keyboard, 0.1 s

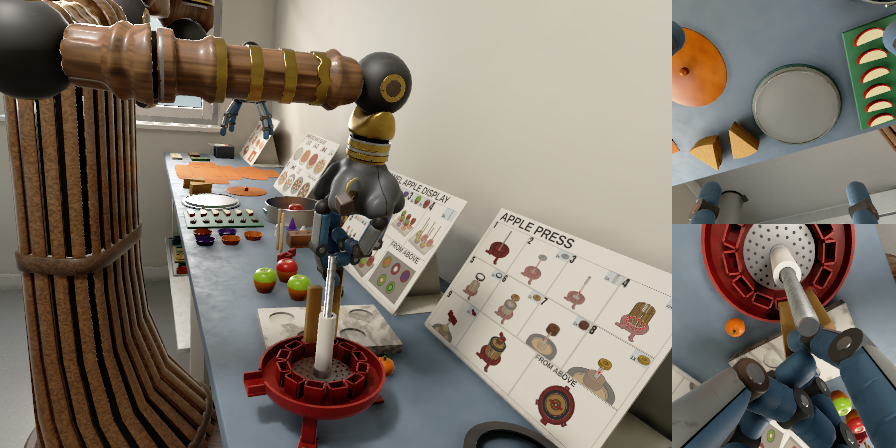R 38 272 673, -7 99 8, -51 -10 85, 0, tips 0 34 121, 18 0 181, -1 20 182, 18 0 148. L -320 192 1823, 0 100 0, 72 0 -69, 195, tips 0 110 179, 110 0 179, 0 -110 179, -110 0 179. Base. Camera 479, 3 28 96, 100 -9 0

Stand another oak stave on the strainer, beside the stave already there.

R> f3
